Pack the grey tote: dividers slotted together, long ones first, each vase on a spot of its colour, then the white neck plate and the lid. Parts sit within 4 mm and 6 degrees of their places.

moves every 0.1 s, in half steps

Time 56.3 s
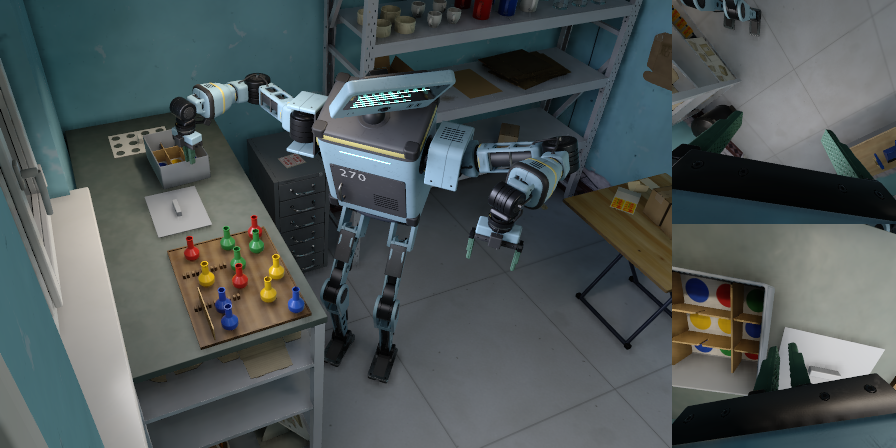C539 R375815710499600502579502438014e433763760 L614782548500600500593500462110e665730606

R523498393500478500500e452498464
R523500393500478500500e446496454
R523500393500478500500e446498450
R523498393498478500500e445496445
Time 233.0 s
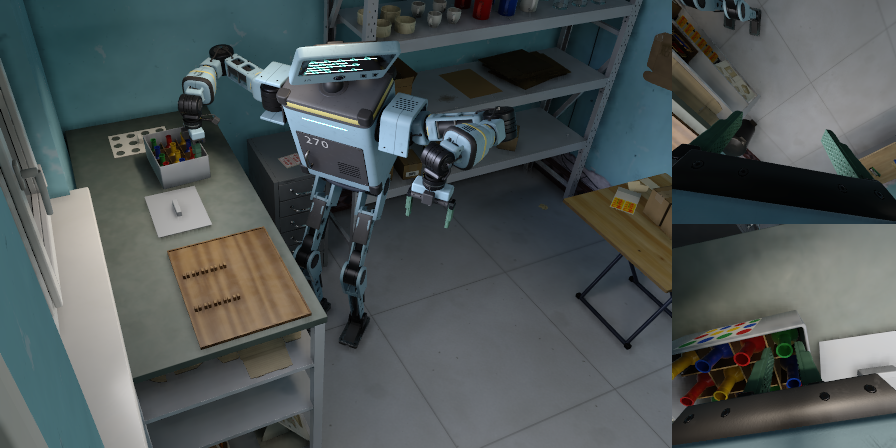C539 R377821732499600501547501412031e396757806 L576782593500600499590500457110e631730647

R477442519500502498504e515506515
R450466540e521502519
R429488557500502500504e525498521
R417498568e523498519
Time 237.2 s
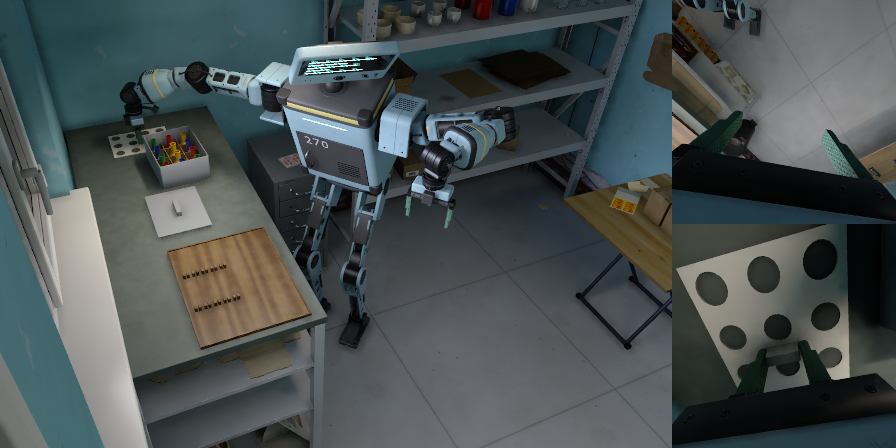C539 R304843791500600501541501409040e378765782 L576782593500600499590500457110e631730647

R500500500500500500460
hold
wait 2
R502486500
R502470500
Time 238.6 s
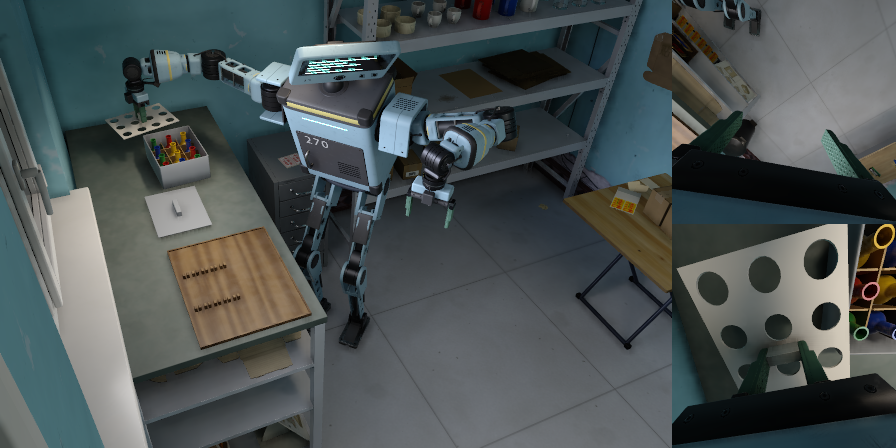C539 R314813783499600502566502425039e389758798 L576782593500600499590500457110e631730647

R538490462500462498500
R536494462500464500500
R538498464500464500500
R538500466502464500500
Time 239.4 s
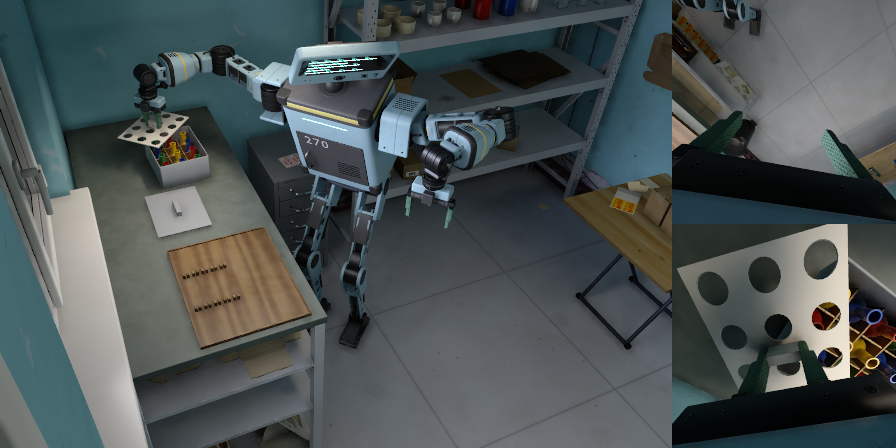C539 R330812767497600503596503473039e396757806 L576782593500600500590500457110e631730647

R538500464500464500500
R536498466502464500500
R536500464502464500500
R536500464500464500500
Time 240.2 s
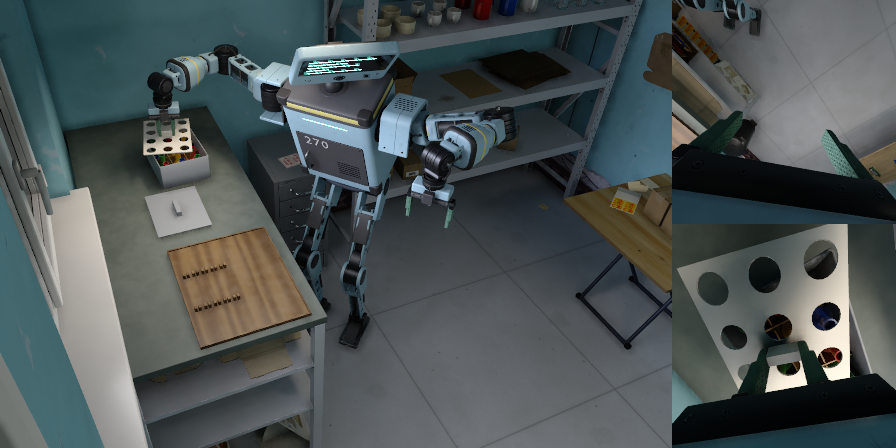C539 R346812751495600503596504527039e399757808 L576782593500600499590500457110e631730647

R534504466502466500500e500502502
R531504471500470500500
R521506477500478500500
R511506487500486500500
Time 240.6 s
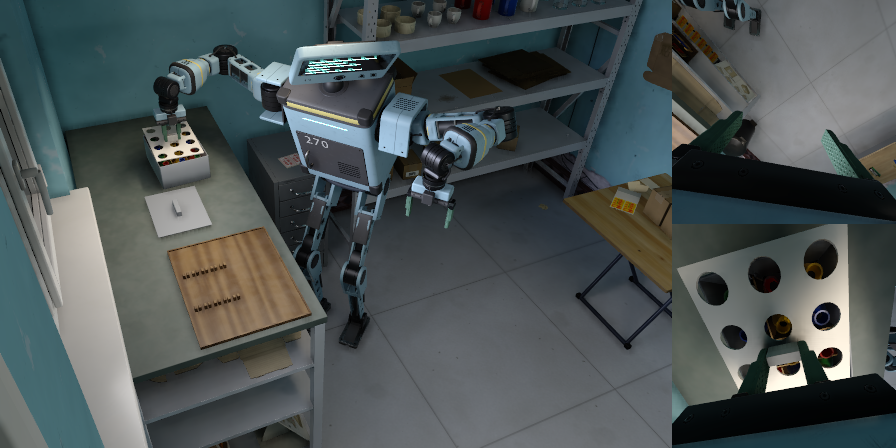C539 R352813746495600502590504544039e399757808 L576782593500600499590500457110e631730647

R506504494
hold
hold
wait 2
R502508500
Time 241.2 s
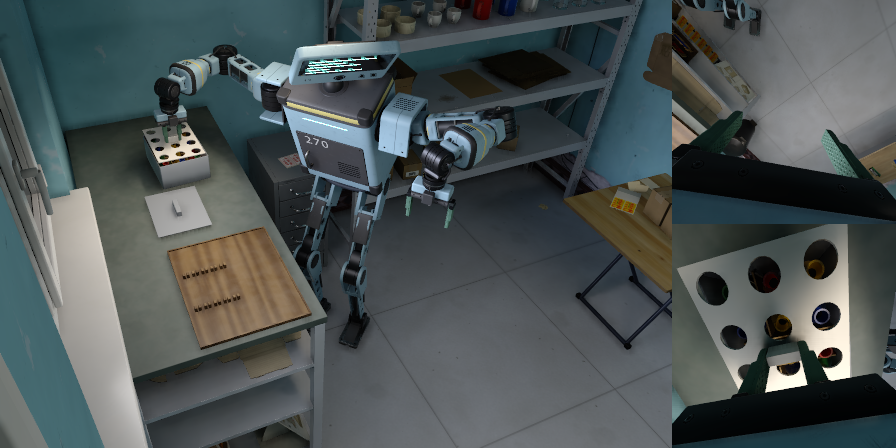C539 R352814745495600502588504547039e399757808 L576782593500600499590500457110e631730647

R502516500
R504516498
R504512498
R504512498500498498500
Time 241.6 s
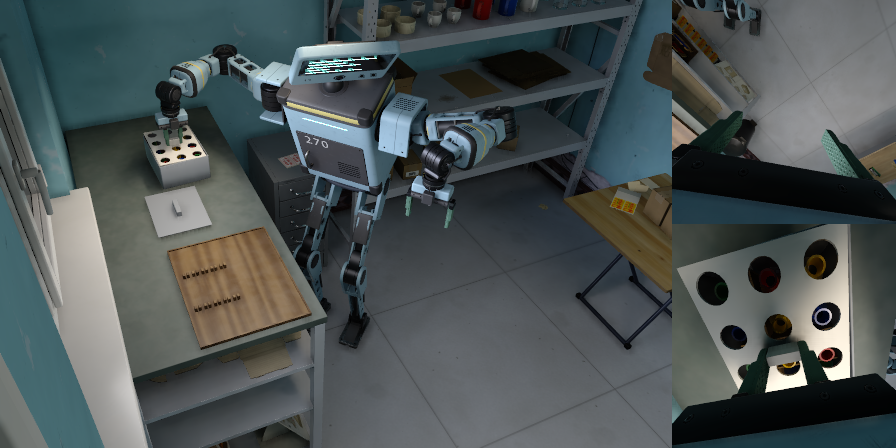C539 R353817745495600502588504547039e399757808 L576782593500600499590500457110e631730647

R504516498498498496500
R502524500500500494500
R498530500500500494500
R498534500
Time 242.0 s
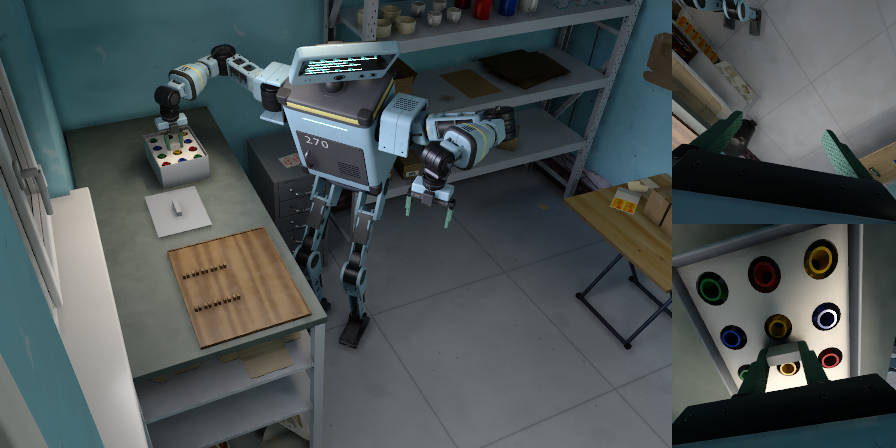C539 R353823745499600501588500547039e398757807 L576782593500600499590500457110e631730647

R500538500e496508496
R500530500
R500518500
R500508500
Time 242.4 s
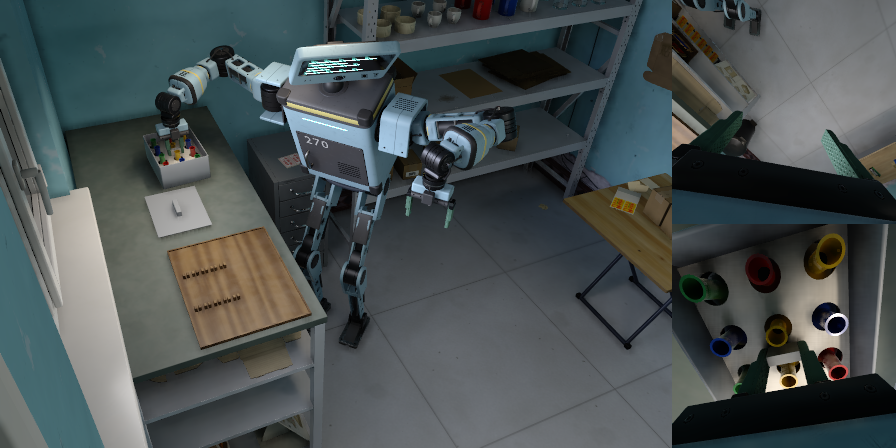C539 R353828745499600500588500548039e397758807 L576782593500600499590500457110e631730647

hold
hold
R500504500502502502511
hold
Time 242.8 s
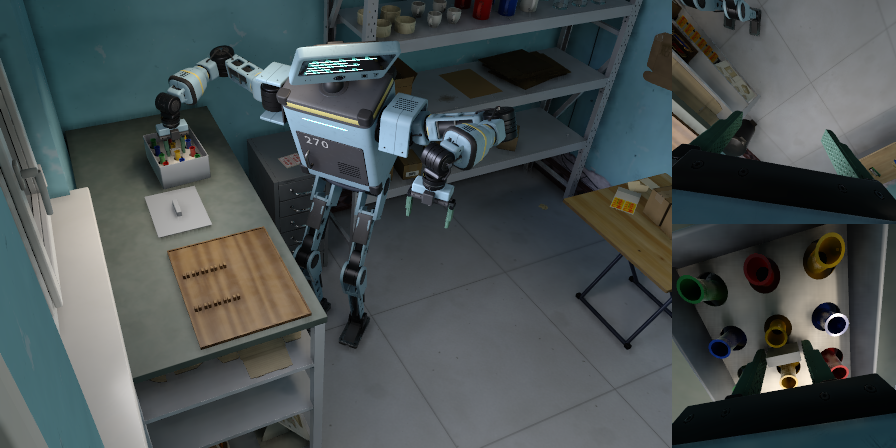C539 R353828745500600501588500547049e397758807 L576782593500600499590500457110e631730647

hold
hold
R500492502
R500478502
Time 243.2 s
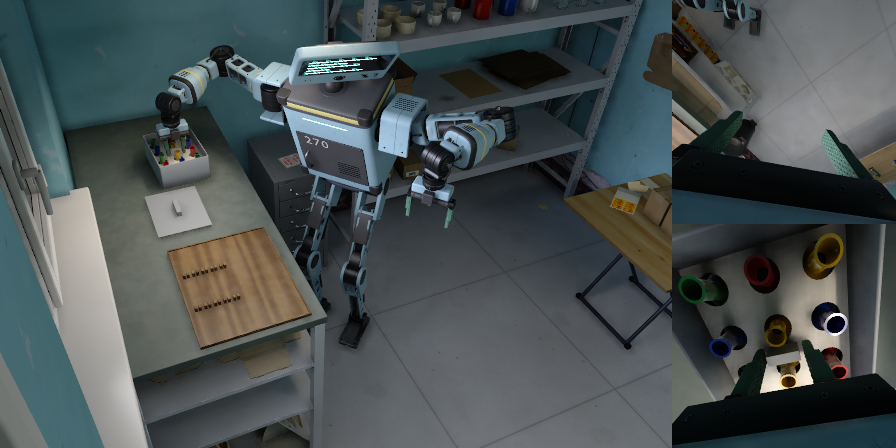C539 R353828745499600501588500547050e397758807 L576782593500600499590500457110e631730647

R502462492
R505448478
R510450451500500500497e477506479
R514464421
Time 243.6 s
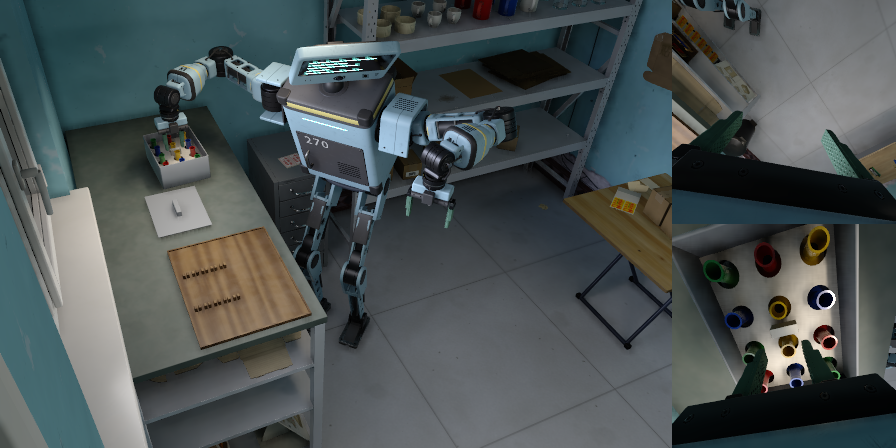C539 R354818740499600501588501547049e395758805 L576782593500600499590500457110e631730647

R517482397500502498500
R521494389500504498500
R521498389500504500500
R521498389
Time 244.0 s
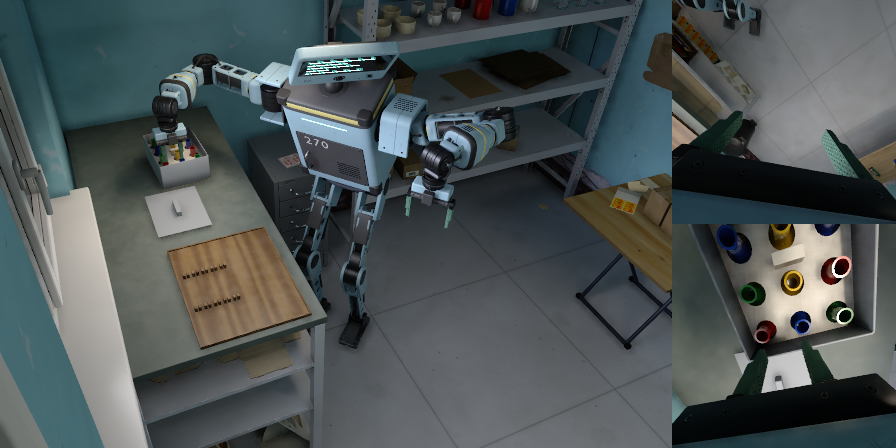C539 R359816714499600501590500545047e382759790 L576782593500600499590500457110e631730647

R521500389500502500497
R521500389500504500500
R521502389500504500496
R521506391e469506397
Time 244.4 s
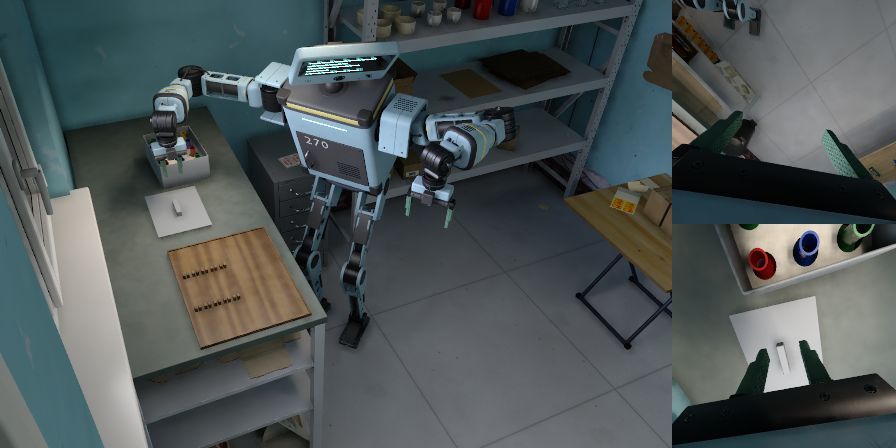C539 R364816689499600502591500542043e372761768 L576782593500600499590500457110e631730647

R519522403500502500500e478502407
R514542421e486508425
R510552449e494516450
R503542476
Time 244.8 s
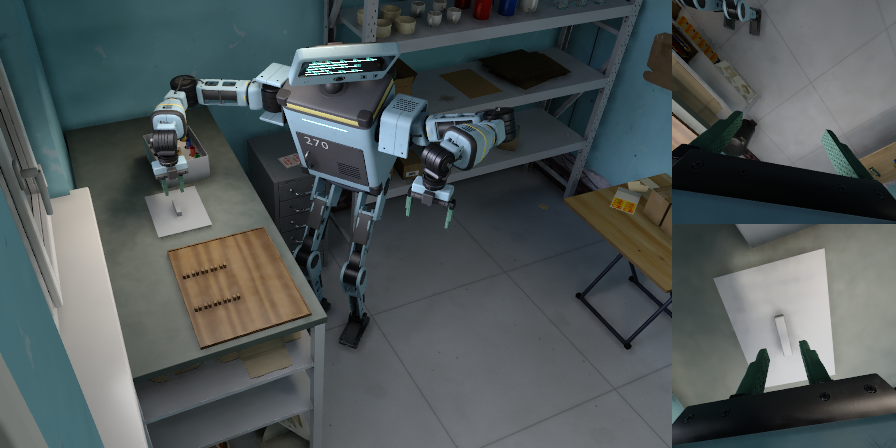C539 R366824675499600502591500542043e369763751 L576782592500600499590500457110e631730647

R500528494
R500514500
hold
hold
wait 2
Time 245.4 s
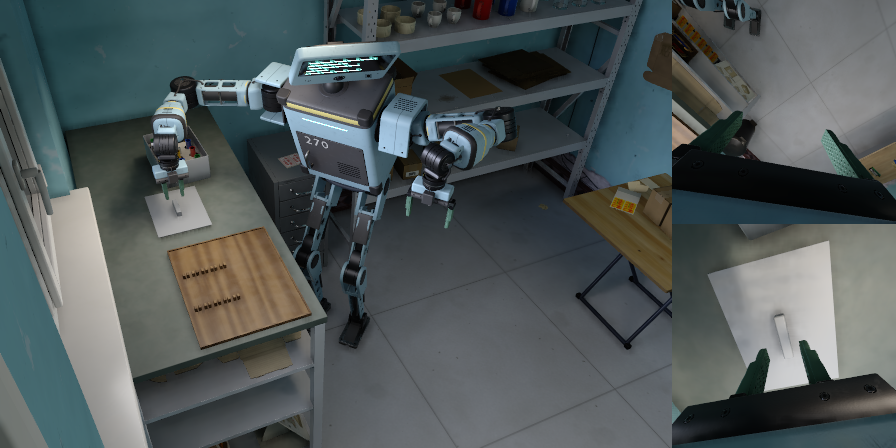C539 R367827674499600501591500542043e369764750 L576782593500600499590500457110e631730647

R500508500
R500520500
R500534500
R500544500
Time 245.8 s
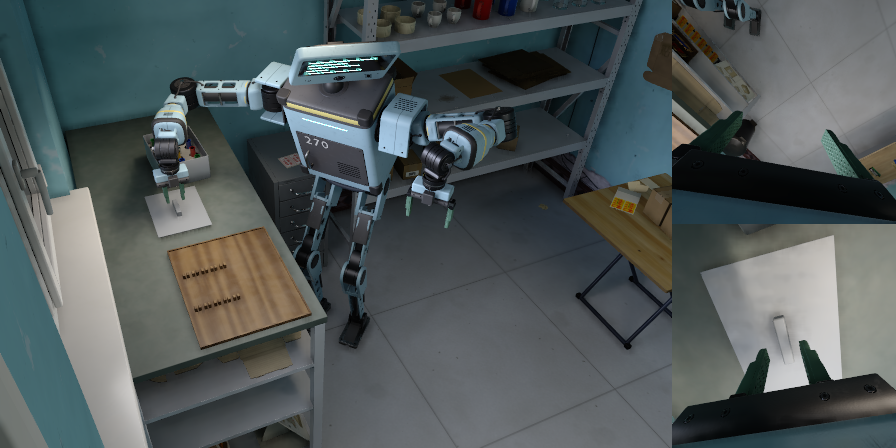C539 R367833675499600501591500542043e369765750 L576782593500600499590500457110e631730647

R500546500
R498542500
R498532500
R500522500
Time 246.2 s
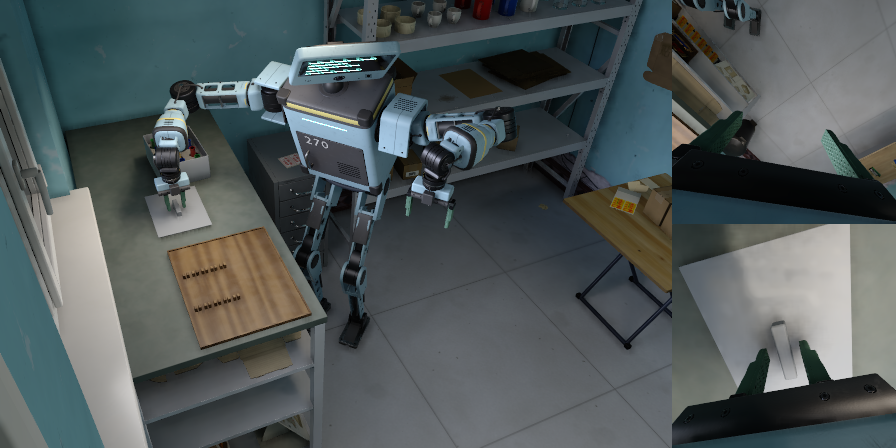C539 R366841675500600501591500542043e369768749 L576782593500600499590500457110e631730647

R500512500
R500506500
hold
hold
R500498500500500500460
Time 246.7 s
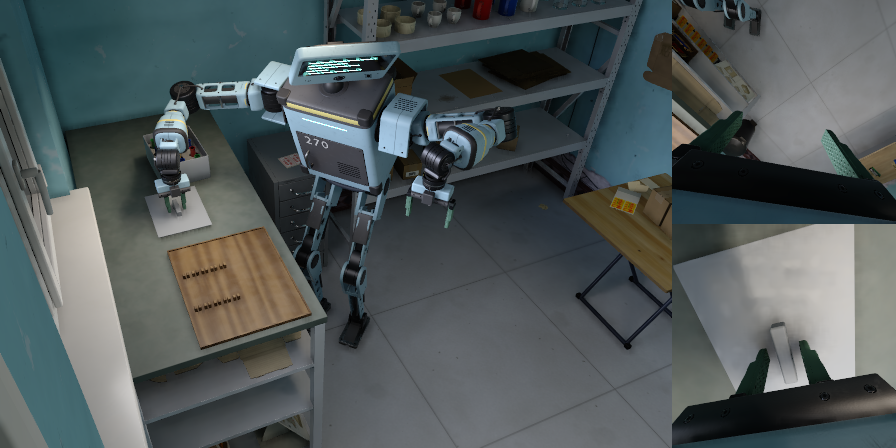C539 R366842675499600501591500542043e369769749 L576782593500600499590500457110e631730647

R500498500500500500460
R500500500500500500460
hold
hold
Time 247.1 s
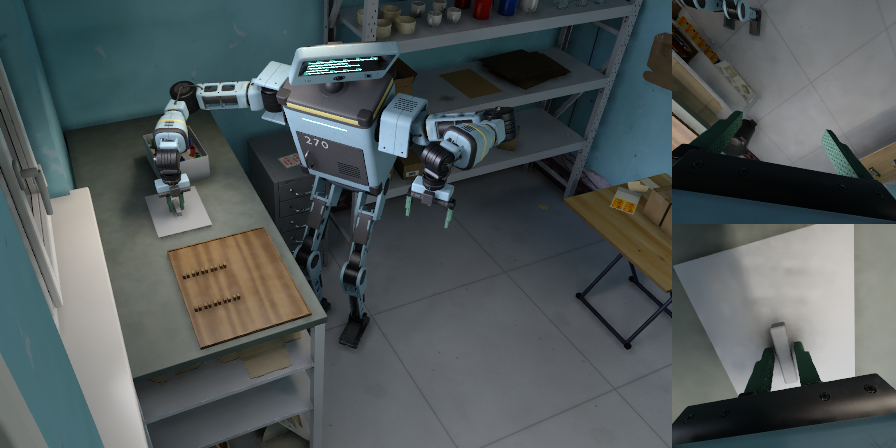C539 R366842675499600501591500542022e369769749 L576782593500600499590500457110e631730647

R500500498500500500471
hold
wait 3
R500488500
R500472500
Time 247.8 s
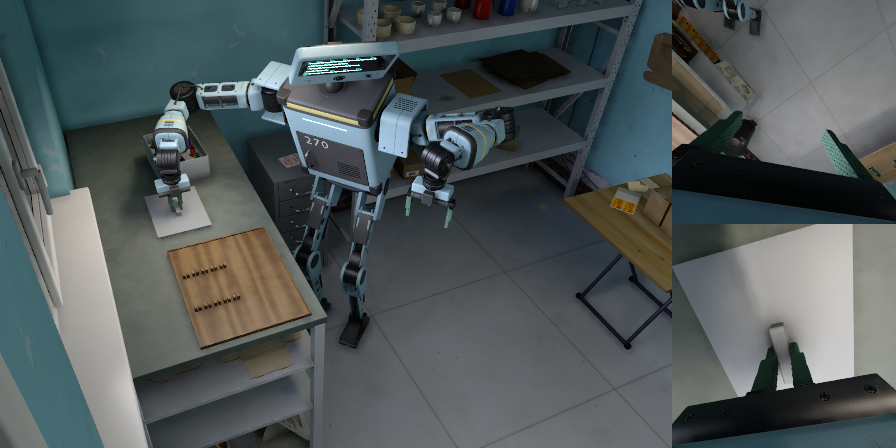C539 R366841674499600501591500542018e369768749 L576782593500600499590500457110e631730647

R500444502
R502422502
R502404500
R500400502
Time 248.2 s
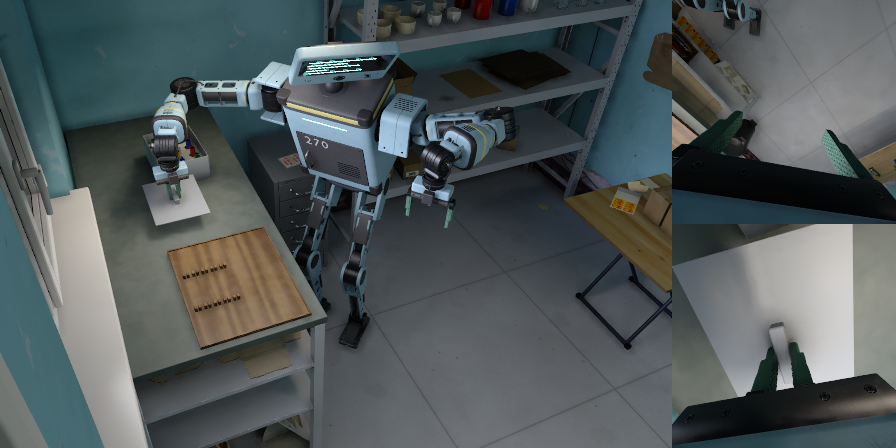C539 R367826674499600501591500542018e369765751 L576782593500600499590500457110e631730647

R497412514
R495434530
R489464559500498500500
R484488585
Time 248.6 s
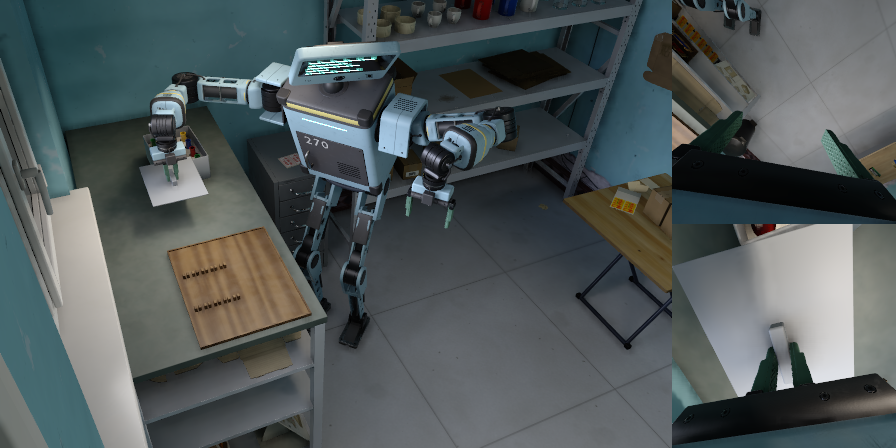C539 R366812679499600501591500542018e369762757 L576782592500600500590500457110e631730647

R481498601500498500500
R481500603500498500500
R481500603500498500500
R481500603500498500500
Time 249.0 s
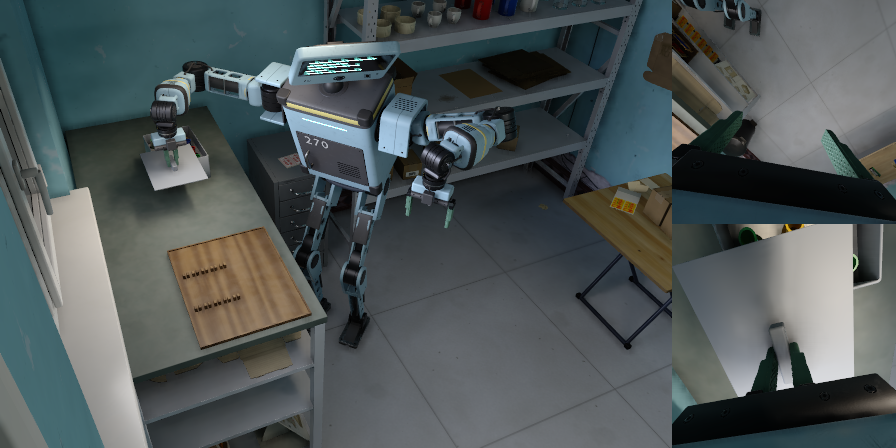C539 R362811701499600501590500543018e376760779 L576782593500600499590500457110e631730647

R481500605500498500500e548496588
R481500605500498500500e552504582
R479500603500498500500
R481500601502498500500
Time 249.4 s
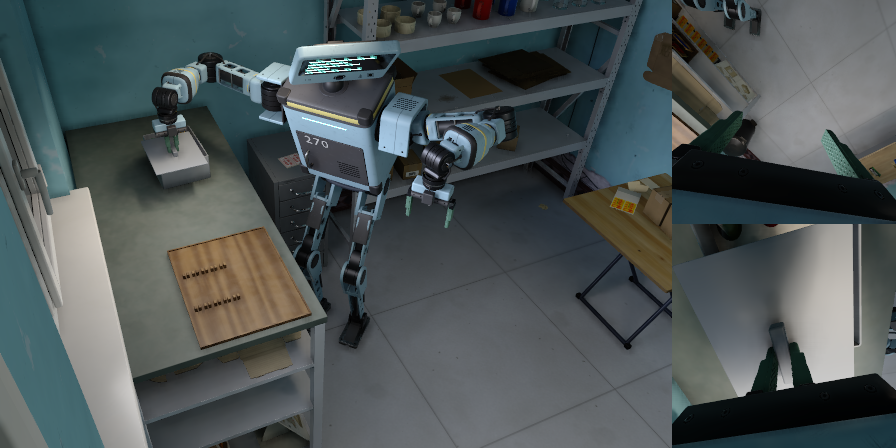C539 R357811726499600500589501545018e387759797 L576782593500600499590500457110e631730647

R482500595502498500500
R484500583500498500500
R489504559
R494508532e519506517
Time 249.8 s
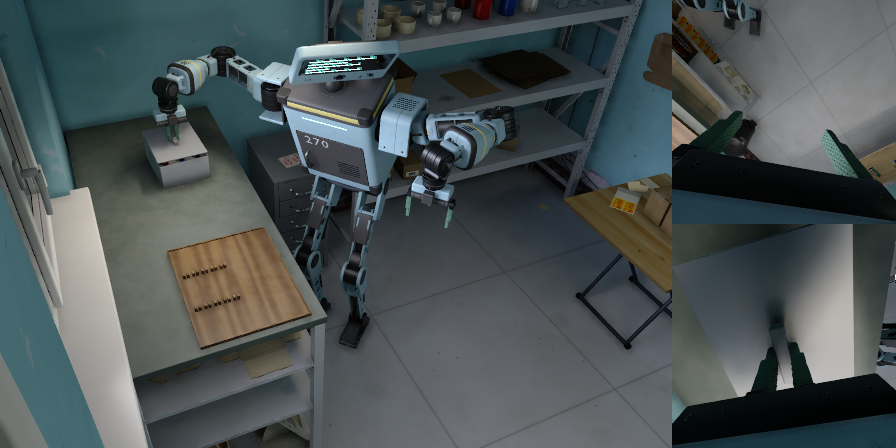C539 R353812744499600501588500547018e397758807 L576782593500600499590500457110e631730647

R497506514
hold
hold
hold
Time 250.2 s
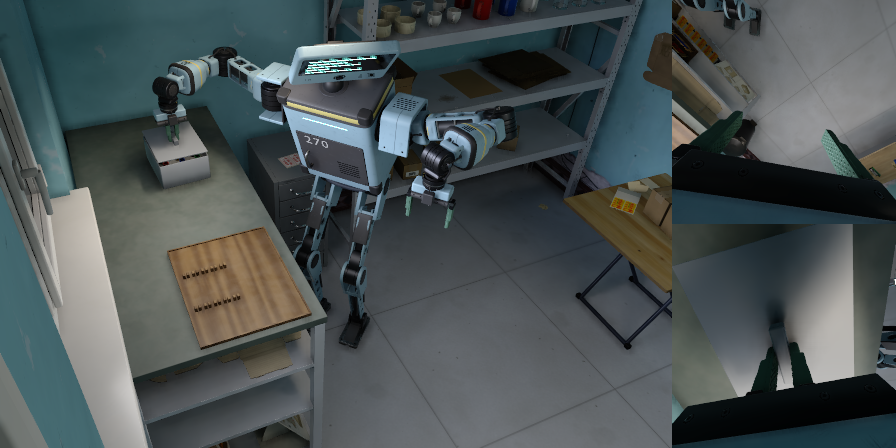C539 R353813746499600501589500547018e398759808 L576782593500600499590500457110e631730647

R502504496502498502500
R504508494
R504512496
R500512498
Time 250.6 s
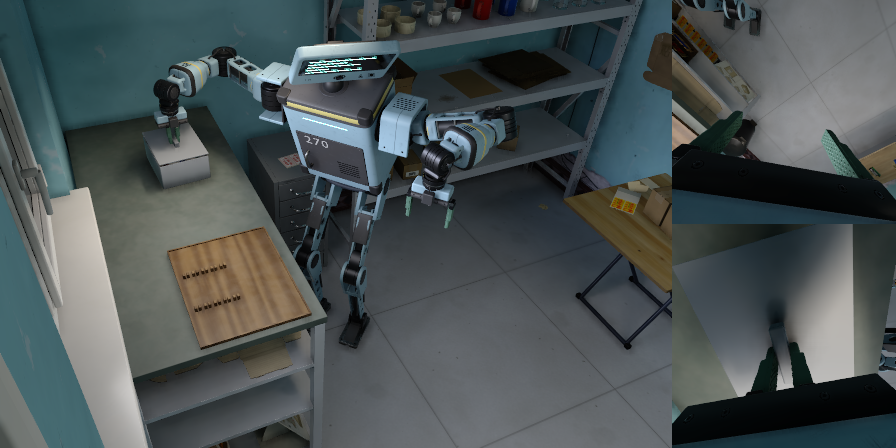C539 R354815745498600502588501547018e398759807 L576782593500600499590500457110e631730647

R500512498
R500510500
R500510500
R500510498
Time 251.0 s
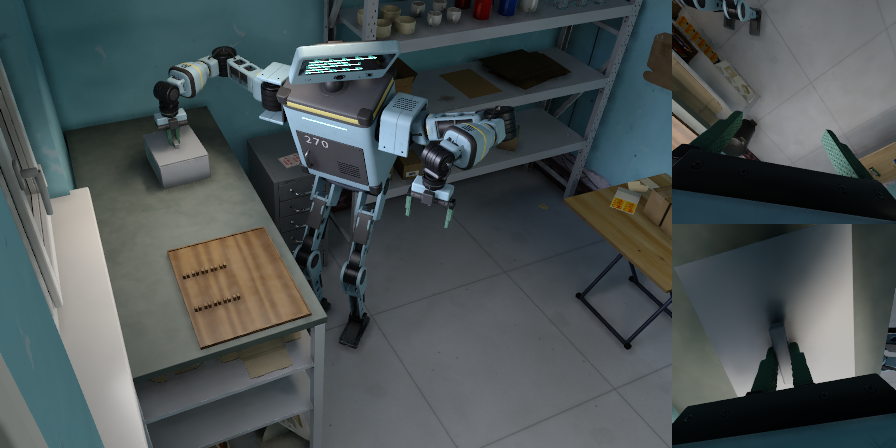C539 R353817745498600502588500547018e398759807 L576782593500600499590500457110e631730647

hold
R502504498
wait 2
R500504498500500500500
R500506500
R498506502
hold
